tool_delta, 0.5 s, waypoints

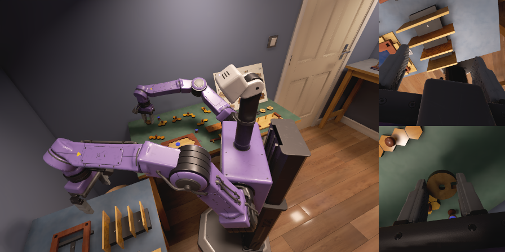R -311 663 901, -1 100 0, -96 -1 29, 42. L -350 531 307, 0 100 0, 15 0 99, 94. Base. Camera 748, -4 63 78, 100 7 0

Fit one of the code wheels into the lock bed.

R490461490500500623490 L500500500 B500500500
